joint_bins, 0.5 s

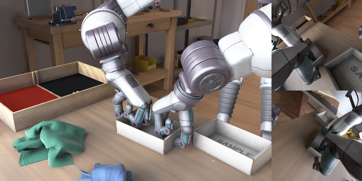R joints 50 54 -38 101 77 -74 -51, 614 -317 7, -2 -21 -98, 19 96 -21, 0, tips 25 43 134, 28 67 132, 8 56 80. L joints 102 10 -109 75 -66 51 115, 655 -172 4, 6 11 -99, 45 88 12, 0, tips 25 -43 134, 28 -67 133, 9 -57 78. Torso joints 483. Camera 1245 -22 401, -85 -37 -38, -40 92 0

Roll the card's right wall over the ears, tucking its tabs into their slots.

132 127 123 130 118 121 135 0 129 132 126 128 125 128 129 129 125 128 128 128 128 128 128 128 0 128 127 126 128 129 127 128 127 125 128
